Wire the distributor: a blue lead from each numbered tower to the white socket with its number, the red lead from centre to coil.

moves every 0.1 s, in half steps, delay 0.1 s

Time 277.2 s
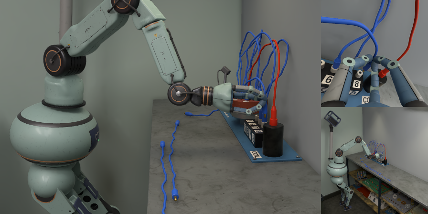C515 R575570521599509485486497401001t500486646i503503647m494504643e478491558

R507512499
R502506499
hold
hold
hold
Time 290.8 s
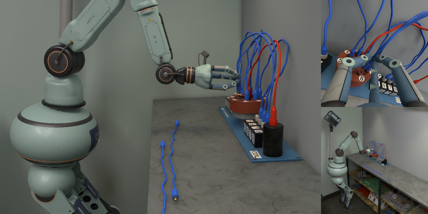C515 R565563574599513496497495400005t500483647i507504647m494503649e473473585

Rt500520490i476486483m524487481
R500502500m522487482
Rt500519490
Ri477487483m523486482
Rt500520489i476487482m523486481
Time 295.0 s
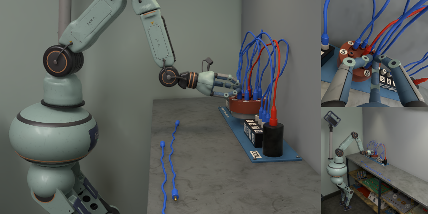C515 R565571574597523496498493400001t500486646i506503647m498504646e475475585

R502506499
R502504499
hold
hold
R502504499t500531478i463480462m534479463
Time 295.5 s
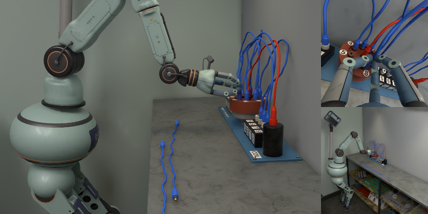C515 R565570574597526496498493400000t500486646i506503647m497503646e473473585

R502500499t500518489i479489482m518488483
Rt500500498i502502497m494502498
R499502498t500493500i511508500m485507501
R490500500500500500500t500493501i513508501m484508502
R480494500t500493501i512506502m488506502
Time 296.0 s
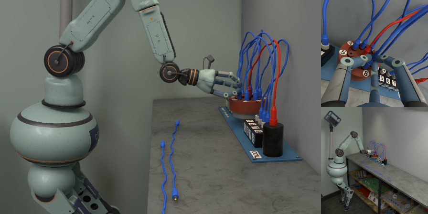C515 R565570574596527496498493400018t500481646i514509646m486508646e472472585

R466486501501502502500t500498501i505502501m496502501
R453484501505502506500i501500500
R448488505510504510500i499499500
R451496508517510515500
R456502512524514522500
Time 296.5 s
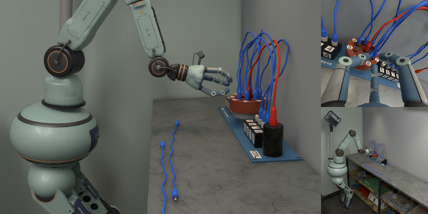C515 R553567575594534494494500400026t500479647i518510647m482510647e463465587

R460506514531518527500
R461510512535522529500
R461512512535524529500
R463512514535526529500
R463510514535526529500
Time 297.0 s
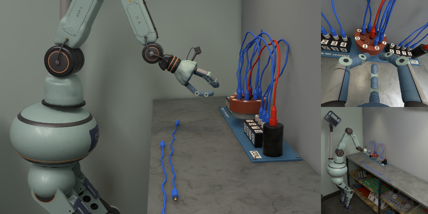C515 R542570579581558490470527408026t500479647i518510647m482510647e451457592

R463510514534528527500
R464512513531530527500
R467512513531530527500
R466510511531530527500
R465512510529532528500
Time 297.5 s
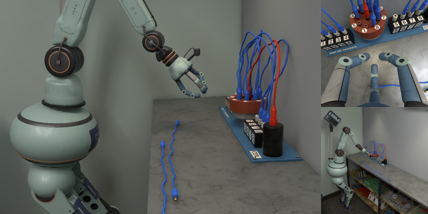C515 R531574582562578491439541432026t500479647i518510647m482510647e443453594

R466512511531534529500
R465512514531536529500
R463512511529538531500
R463512511527540535500
R465512510525540536500
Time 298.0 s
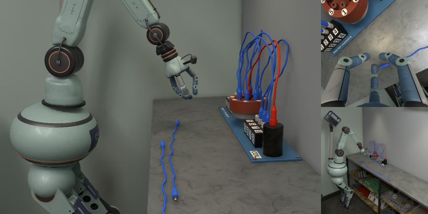C515 R521577586535594498411533470026t500479647i518510647m482510647e442452594

R465514510525542536500
R466514511525542536500
R470518511520536532500
R476524508515528529500
R484530505510520520500
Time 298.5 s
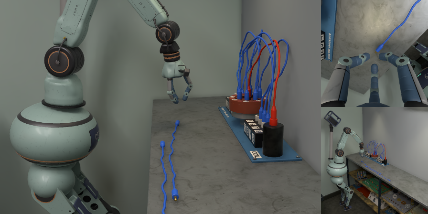C515 R511582589507599511401506509026t500479647i518510647m482510647e449455592

R491534502507512512500
R496530501
R498520501501502502500
R500510500
hold
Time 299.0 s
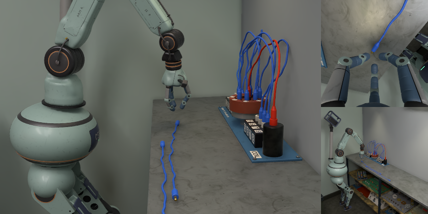C515 R510588590502599514401500515026t500479647i518510647m482510647e454458591

hold
hold
R496510495
R496522488
R495536481500502500500
R494546477
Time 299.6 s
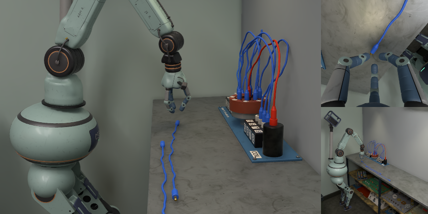C515 R509591588502599514401500515026t500479647i518510647m482510647e457460589

R492548481
R496544488
R498536494
R499528498
R500518500
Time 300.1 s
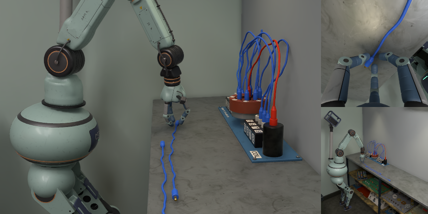C515 R508603584502599514401500516026t500479647i518510647m482510647e465466587

R501512502500502500500
hold
R501508502500500500500i502501502
Ri503502503
hold
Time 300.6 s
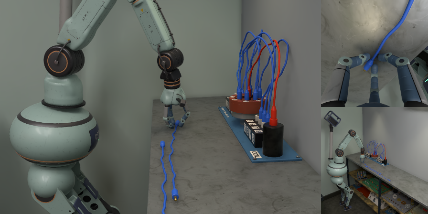C515 R508604584503599513401500516023t500480647i515509645m482510647e465466587

Rt500505500i500499503m505497500
Ri499499502
Rt500506499i498499501m506497499
Rt500506500i498498501
Rt500500499i498498501m501499499
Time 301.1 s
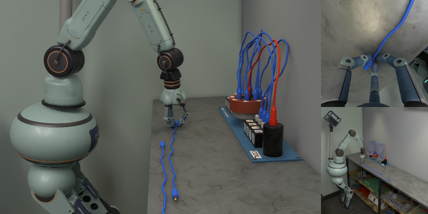C515 R508604584503599513401501516014t500485647i511507645m486509647e465466587

Rt500499500i498498501
Ri498498501
Ri498499501
Ri498499501
Ri497499501
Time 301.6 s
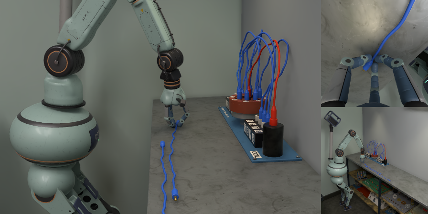C515 R508604584503599513401501516011t500484646i508504646m487509647e465466587

Ri497498501
Ri497498501
Ri497498501
Rt500506497i494496496m507495496
Rt500520489i478487482m524485483
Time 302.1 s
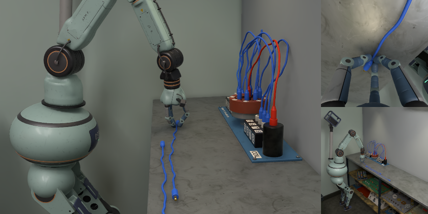C515 R508604584503599513401501516008t500483646i504502646m488508646e465466587

Rt500531480i467481465m535479469
Rt500533476i464479458m533480466
Rm531481469
Rt500532477i464479459
hold
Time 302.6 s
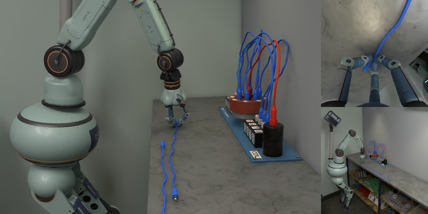C515 R508604584503599514401500516000t500486645i504502645m495504642e465466586

hold
R500496503
R500488503
R501470502499498498500t500530479i465480462m528483472
R504458502498496494500t500525484i470483471m523486480
R514452502495490487500t500520489i476486480m517489487
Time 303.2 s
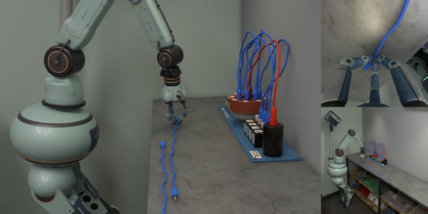C515 R509599585504599513401502515001t500486645i504502645m495504642e461463588

R524452504490482477500t500515493i481489486m512492492
R533458507484474470500
R539462508480470465500i481489485
R545464508478466462500t500516492m513491491
R547464509474464460500
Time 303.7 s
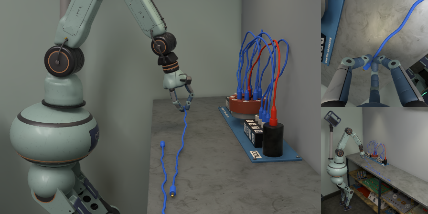C515 R519587586530595502405530488001t500486646i504503646m494504643e450456592

R550464509469466461500t500518490i479487482m516490489
R549464510469468463500t500521488i475485478m519488485
R549464510466470466500t500516492i481488485m514491491
R550464509461472467500
R547466509460474468500t500517491i479487483m516490489
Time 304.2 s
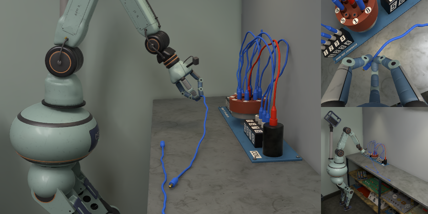C515 R533577587561578488429548449001t500486646i504503646m494504643e448455596

R547466509459474471500t500521488i475485478m520488485
R550466509458476472500t500518490i478487482m516490488
R552466508457480470500t500517490i479487483m515490489
R550468509455484472500t500519489i476485480m518489487
R550466509453486473500t500523487i473483476m521486483
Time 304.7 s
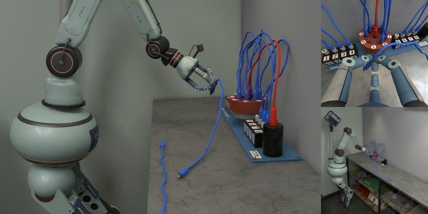C515 R548567589582552476454535419001t500486646i504503646m494504643e454458600

R550466509452490474500t500526484i470482471m525485479
R550468509450492475500t500529480i467480465m528483474
R548474506456496479500t500531477i464478460m531481469
R545482503462498481500t500532476i463478457m532481467
R544496498472500484500
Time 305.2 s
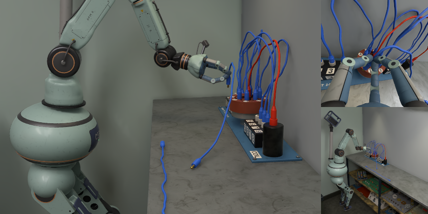C515 R561559590591522466464506407000t500487646i504503646m495504642e466467604

R543510494480500488500t500528481i467480466m527483475
R538520490489500493500t500523486i472483474m522486482
R527524492496500498500t500517490i478486482m515490489
R515520493t500515492i480488485m513491491
R506512498
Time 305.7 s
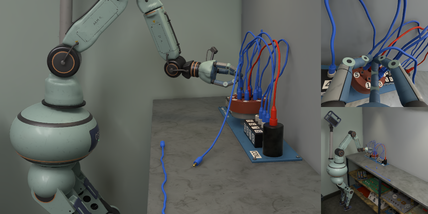C515 R570563588592514464464498407001t500486646i504503646m494504643e475475605

R502506499
R500502500
Rt500516491
hold
hold
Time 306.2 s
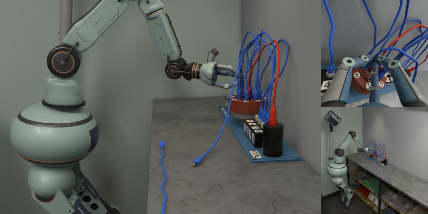C515 R570564588592514464464498407001t500486646i504503646m494504643e476476605

hold
R500500500501500504500
R498500501499500508500
R498500501499500508500
R498502501499500508500
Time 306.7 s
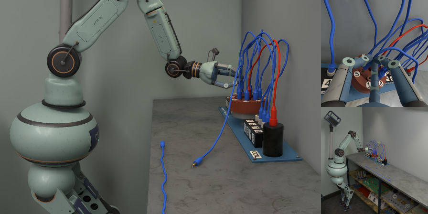C515 R570564588592518464464497407001t500486646i504503646m494504643e475474604

R500504500499500506500
R502508499
R503512495
R505512494
R503512498
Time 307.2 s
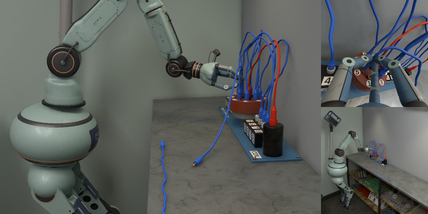C515 R571566587591520464464496407001t500486646i504503646m494504643e475475604

R501512502
R500512503
R500512500t500518490i478487482m516490489
R500510500t500521488i474485478m520488485
Rt500525485i471483473m523486481
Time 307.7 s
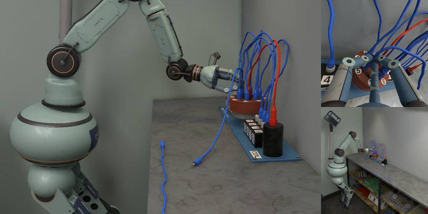C515 R571568588591520464464496407001t500486646i504503646m494504643e477477604

Rt500527482i468481468m526484476
Rt500530479i465479463m529482472
R500506500t500533476i463478457m532481467
R500518500
R500534500
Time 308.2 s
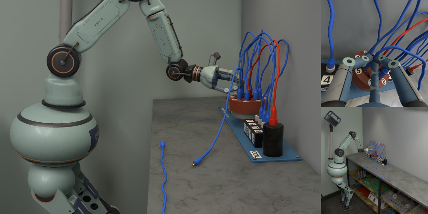C515 R571569588591519464464496407000t500487646i504503646m495504642e478478605

R500544500
R499548498m531480468
R499546498
R499540498
R499520498
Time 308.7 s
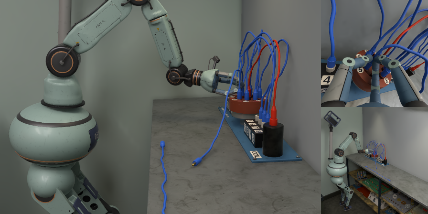C515 R571571588592516464464497407001t500487646i505503646m497505642e480481605

R499504498
R499500498
hold
hold
R499502498t500532476i462478458m530480468
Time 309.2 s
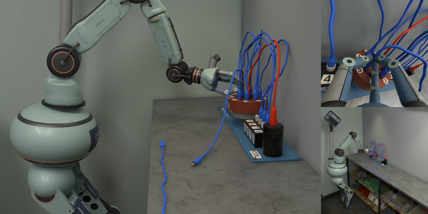C515 R571571588591519464464496407000t500487646i504503646m496505642e478479605

R499498498t500524484i471483472m522485480
Rt500508495i493496492m503496496
R497498500t500495500i511506500m488505503
R490498503t500493501i514508501m486506504
R482494506t500493501i516507501m489505504
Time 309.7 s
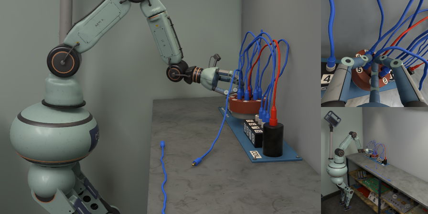C515 R570570588591520464464495407014t500482646i511507645m488507644e478478605

R471490508500500503500t500496501i509504501
R460490504499500506500t500499501i502501501
R454490490495498514500t500501500
R455494472490496523500
R462500448487494533500
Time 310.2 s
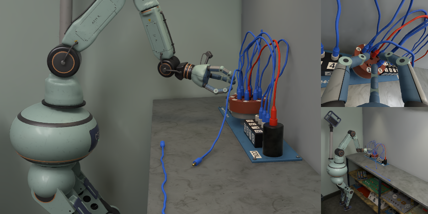C515 R559568586589528464466489407025t500479647i518510647m482510646e470470603

R470506432487490538500
R475508426487490538500
R476508427487490538500
R478508426485488539500
R475508423485484539500
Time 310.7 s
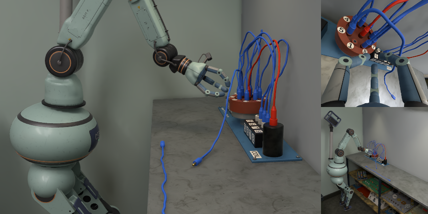C515 R551570567578554468484468407025t500479647i518510647m482510646e459461593

R474508421487482538500
R476508420488482540500
R477510422488482540500
R477510422488480540500
R475510426490480536500
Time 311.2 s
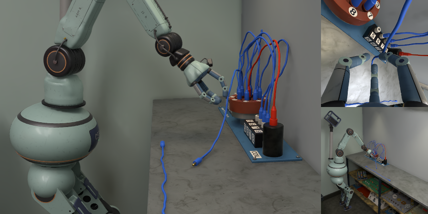C515 R544574546559576473515457411025t500479647i518510647m482510646e455459584

R475508426493478536500
R475510423494476538500
R474512418492474539500
R474512418494472541500
R476512420495472539500
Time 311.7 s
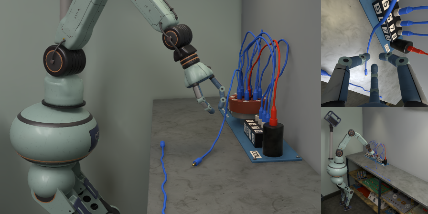C515 R536576526535591479550463421025t500479647i518510647m482510646e458463574

R477510424498472537500
R476510427500472536500
R478512426501472537500
R478514426501472537500
R481520434502476532500
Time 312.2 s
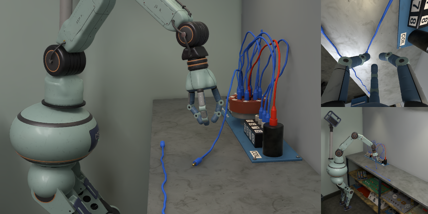C515 R528580505506599486578486439025t500479647i518510647m482510646e465474561

R483526445501480527500
R489530463502486519500
R495530481500492510500
R498526491
R500520500
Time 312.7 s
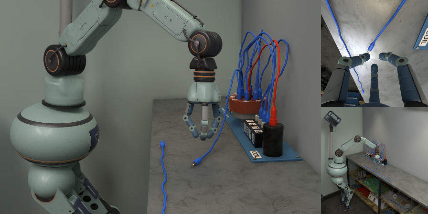C515 R525587496493599488586500448025t500479647i518510647m482510646e471484554

R500510503500500500500
hold
R500502500
hold
hold
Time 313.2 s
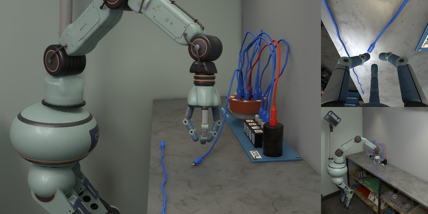C515 R525588496493599488586500448025t500479647i518510647m482510646e471485554

hold
R500508503
R501518507
R501536514
R501548517
R500548513
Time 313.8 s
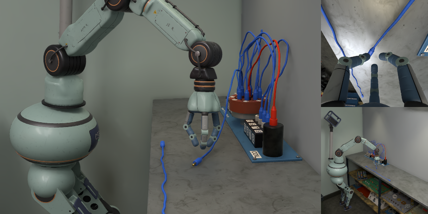C515 R525596499493599488586500448025t500479647i518510647m482510646e473487554

R501542507
R500534503
R500526500
R499518498
R499510498
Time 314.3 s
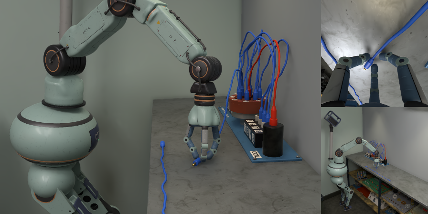C515 R525604500493599488586500448024t500479647i517510646m482510646e475491553

hold
hold
Rt500505500i497498501m504498500
hold
Rt500505500i497498501m504498500
Rt500505500i497498501m504498500
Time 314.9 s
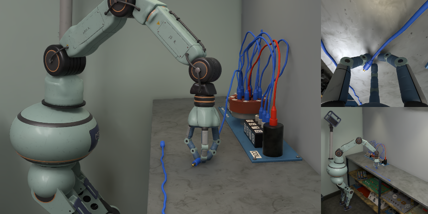C515 R525604500493599488586500448017t500484647i514508646m485509647e475491552

Rt500500499i497498501m500499500
Rt500499500i496498501
Ri496498500m499500499
Ri496498500
Ri496498500
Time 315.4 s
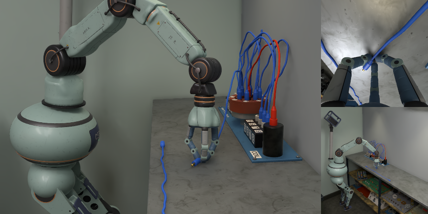C515 R525604500493599488586500448013t500484647i508505646m485509647e475491552

Ri496497500
R500504500i496497500
Ri496497500
Ri495497500
Rt500507497i492495495m507496497
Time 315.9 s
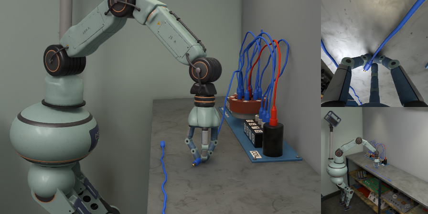C515 R525604500493599488586500448010t500483647i504503647m485509646e475491552

Rt500521489i477486480m523486485
Rt500533479i465480462m535479470
Rt500534475i462477455m533480467
Rm530482470
hold
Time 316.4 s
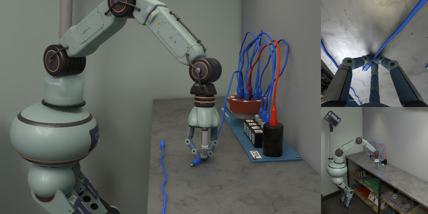C515 R525604500493599488586500448000t500487646i503503646m494504642e475491552

Rt500533476
hold
R499498498
R499492498
R500478500t500531478i464478459m528483473
R501464502t500526483i468481468m522486481
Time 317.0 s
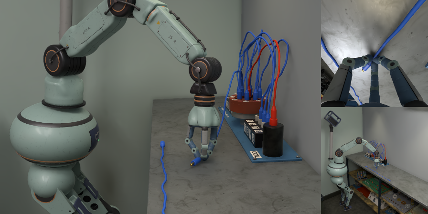C515 R525602500493599488586500448000t500487646i503503646m494504642e474490553

R506456508496504495500t500521488i474484477m517490488
R512450516494512489500t500516492i479487484m511493493
R517448525491518485500
R522452531488524479500t500517491i479487483m512492492
R528458536489526473500
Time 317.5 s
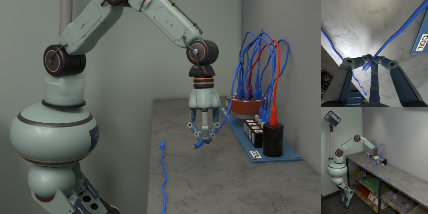C515 R529589505502598481577486438001t500486646i503503647m494504643e470479560

R531460539490528467500
R532460541492528463500
R530460542495526461500
R529464541498524461500
R530470538500520464500
